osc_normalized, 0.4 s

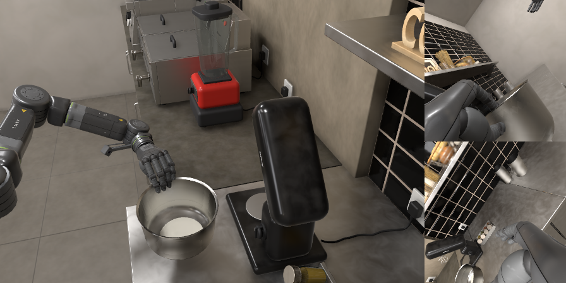R 384 -68 1364, -16 96 -24, 91 4 -42, 96, tips 15 -12 123, 21 106 124, 4 106 125, -13 107 122, -28 104 102. L 206 546 1037, 65 -36 -67, -56 37 -74, 5, tips 15 -32 123, 21 -54 125, 5 -50 124, -12 -52 122, -27 -65 109. Camera 771 -55 1717, -45 70 -55, 85 52 -4

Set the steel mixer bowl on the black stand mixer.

[-0.001, -0.001, 0.000, 0.000, 0.000, 0.000, -1.00, 0.000, 0.000, 0.000, 0.000, 0.000, 0.000, 0.000, 0.000, 0.000, 0.000, 0.000, 0.000, 0.000, 0.000, 0.000, -0.074, 0.253, 0.002, 0.006, -0.007, 0.424, 1.00, 0.000, 0.000, 0.000, 0.000, 0.000, 0.000, 0.000, 0.000, 0.000, 0.000, 0.000, 0.000, 0.000, 0.000, 0.000]
